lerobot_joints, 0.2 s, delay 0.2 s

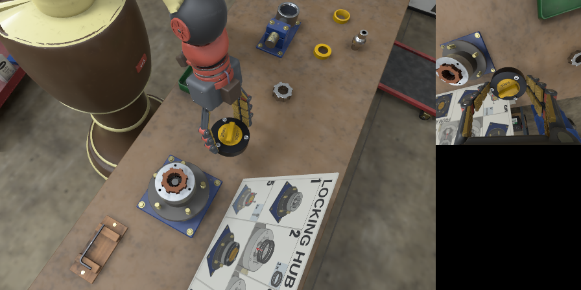R joints 21 6 36 101 -3 21 3, 557 -211 156, 24 -12 -96, 37 93 -2, 86. Torso joints 259. Camera 629 -487 726, -13 38 -91, 94 35 1
{"j1.pos": 21.4, "j2.pos": 6.4, "j3.pos": 35.9, "j4.pos": 100.7, "j5.pos": -3.0, "j6.pos": 21.1, "j7.pos": 2.6, "grip.pos": 65, "t1.pos": 259.4}

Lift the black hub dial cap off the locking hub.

{"j1.pos": 12.8, "j2.pos": 14.1, "j3.pos": 38.5, "j4.pos": 96.0, "j5.pos": -2.1, "j6.pos": 15.3, "j7.pos": 1.5, "grip.pos": 59, "t1.pos": 259.4}
